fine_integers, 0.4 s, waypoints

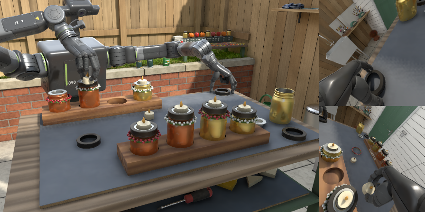R 455 -94 1040, 2 1 -100, 91 42 2, 31, tips 15 22 125, 24 68 125, 6 68 125, -10 41 61, -21 40 55. L 530 543 886, 1 1 -100, -71 -71 -2, 85, tips 15 3 124, 24 -97 126, 6 -97 126, -10 -40 66, -21 -39 59. Base. Camera 1361 -455 1290, -75 56 -36, 60 80 0
45534,-9402,103989,16854,26371,343,3098,1508,2235,12480,2439,6830,12539,620,6837,12538,-974,4084,6089,-2140,4026,5481,53030,54302,88612,-28887,11992,-123,8489,1504,312,12439,2392,-9669,12592,641,-9684,12578,-986,-4021,6593,-2115,-3908,5945,0,0,0

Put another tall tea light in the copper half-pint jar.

38430,-16092,105154,16143,26871,180,1608,1581,2914,12384,2376,6518,12488,612,6545,12461,-990,4015,6159,-2109,4023,5466,53023,54333,88658,-28886,11982,-128,8451,1511,304,12441,2387,-9670,12592,634,-9722,12572,-991,-4037,6567,-2085,-3911,5946,8,14,2
